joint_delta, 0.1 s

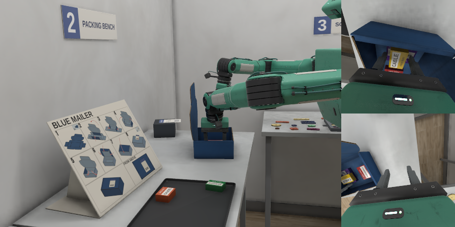R joints 88 64 -81 115 83 -90 65, 554 -331 152, 18 -1 -98, -24 -97 -3, 50. L joints 89 20 -101 91 -86 65 -23, 589 -26 41, -1 -26 -97, 100 -6 1, 63. Torso joints 514. Base. Camera 641 1388 449, 9 -98 -19, -100 -9 -4

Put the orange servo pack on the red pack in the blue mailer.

R492501507501497499500500 L522503505508519512503500 T502 B500500500
